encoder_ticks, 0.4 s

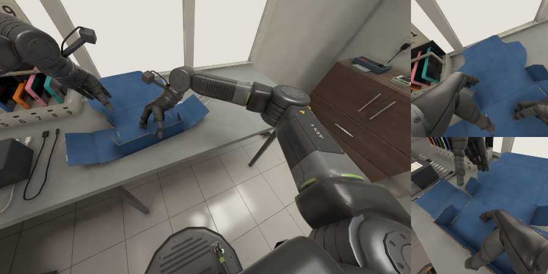R joints 97 31 -85 84 103 -60 37, 555 -16 41, -50 39 -77, 84 43 -33, 96, tips 15 -11 122, 24 106 124, 6 106 125, -10 40 66, -21 39 60. L joints 120 26 -106 73 95 -63 64, 666 93 113, -19 -31 -93, -96 -16 25, 96, tips 15 12 123, 21 -106 124, 4 -106 125, -13 -107 122, -29 -105 102. Torso joints 141. Base. Head -24 40. Camera 185 -34 446, 53 -31 -79, -40 -91 9
3153,2404,1077,2999,3216,1370,2472,96,15,-11,122,24,106,124,6,106,125,-10,40,66,-21,39,60,3417,2341,842,2873,3128,1336,2779,96,15,12,123,21,-106,124,4,-106,125,-13,-107,122,-29,-105,102,141,0,0,2048,1774,2504

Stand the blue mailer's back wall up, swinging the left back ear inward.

3150,2396,1073,2984,3228,1350,2468,86,14,-6,123,24,106,124,1,100,127,-10,40,66,-21,39,59,3360,2173,889,2465,3303,1048,2557,96,15,12,123,21,-106,124,4,-106,126,-13,-107,122,-28,-105,102,140,0,0,2048,1774,2504
